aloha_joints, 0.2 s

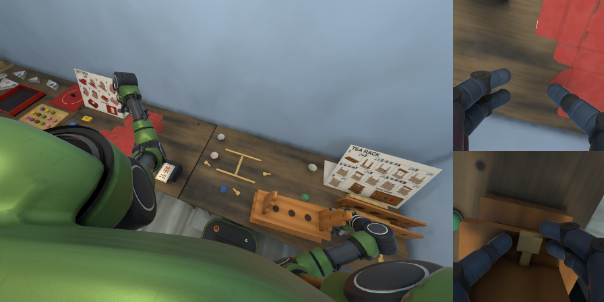R joints 51 -11 114 37 -90 111, 336 -435 912, -2 -1 -100, -93 -38 2, 31, tips 0 -26 146, 12 19 146, -12 25 147. L joints 43 38 78 -27 -92 -134, 503 678 1086, 1 -8 -100, -11 99 -8, 36, tips 0 27 145, 12 -26 147, -12 -25 146. Torso joints 730. Base. Camera 97 24 1720, 48 17 -86, 33 -94 0
[0.758, 0.666, 1.355, -0.479, -1.603, -2.340, 0.29, 0.000, 0.027, 0.145, 0.012, -0.026, 0.147, -0.012, -0.025, 0.146, 0.892, -0.193, 1.989, 0.642, -1.568, 1.935, 0.24, 0.000, -0.026, 0.146, 0.012, 0.019, 0.146, -0.012, 0.025, 0.147, 0.730, 0.000, 0.000, 0.000]

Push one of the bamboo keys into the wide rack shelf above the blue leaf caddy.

[0.758, 0.666, 1.355, -0.479, -1.603, -2.340, 0.29, 0.000, 0.028, 0.145, 0.012, -0.026, 0.146, -0.012, -0.026, 0.146, 0.892, -0.192, 1.988, 0.642, -1.568, 1.935, 0.27, 0.000, -0.027, 0.146, 0.012, 0.025, 0.146, -0.012, 0.025, 0.146, 0.730, 0.000, 0.000, 0.000]
